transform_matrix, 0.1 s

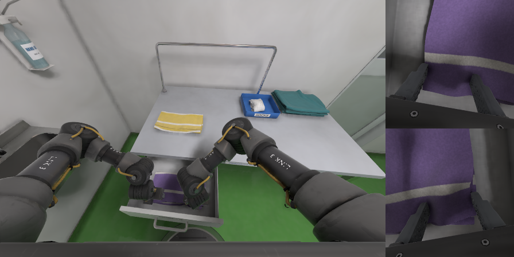R 310 -17 676, 17 -1 -99, -11 -99 0, 66. L 330 190 680, 17 -2 -99, -10 -99 1, 66. Base. Head 0 47. Camera 130 0 1402, 68 0 -73, 0 -100 0
right matrix: 0.980 -0.107 0.170 0.310 -0.106 -0.994 -0.015 -0.017 0.171 -0.004 -0.985 0.676; gripper: 0.066
left matrix: 0.980 -0.103 0.171 0.330 -0.100 -0.995 -0.023 0.190 0.172 0.006 -0.985 0.680; gripper: 0.066
base: 0.000 0.000 0.000
head: -0.001 0.822

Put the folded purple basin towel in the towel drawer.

right matrix: 0.982 -0.106 0.157 0.311 -0.105 -0.994 -0.020 -0.018 0.158 0.003 -0.987 0.705
left matrix: 0.983 -0.103 0.153 0.332 -0.102 -0.995 -0.015 0.190 0.154 -0.001 -0.988 0.706
head: -0.003 0.822
